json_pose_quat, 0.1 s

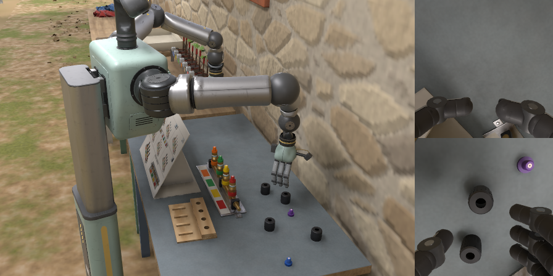R 556 -217 107, -2 -1 -100, -80 -60 2, 57, tips 0 -41 146, 23 34 147, 0 34 147, -23 34 147. L 559 345 199, 1 0 -100, 63 -77 1, 20, tips 0 20 129, 23 -102 129, 0 -18 130, -23 -102 129. Base. Camera -346 -1374 1006, 40 80 -45, 89 -45 0
{"right": {"position": [0.556, -0.217, 0.107], "rotation": [0.008, 0.895, -0.446, -0.006], "gripper": 0.057, "thumb": [0.000, -0.041, 0.146], "index": [0.023, 0.034, 0.147], "middle": [0.000, 0.034, 0.147], "ring": [-0.023, 0.034, 0.147]}, "left": {"position": [0.559, 0.345, 0.199], "rotation": [0.003, 0.942, 0.337, 0.003], "gripper": 0.020, "thumb": [0.000, 0.020, 0.129], "index": [0.023, -0.102, 0.129], "middle": [0.000, -0.018, 0.130], "ring": [-0.023, -0.102, 0.129]}, "base": [0.000, 0.000, 0.000]}

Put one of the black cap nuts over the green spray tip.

{"right": {"position": [0.563, -0.223, 0.084], "rotation": [0.007, 0.896, -0.443, -0.003], "gripper": 0.053, "thumb": [0.000, -0.039, 0.145], "index": [0.023, 0.032, 0.146], "middle": [0.000, 0.032, 0.147], "ring": [-0.023, 0.032, 0.146]}, "left": {"index": [0.023, -0.103, 0.129]}}
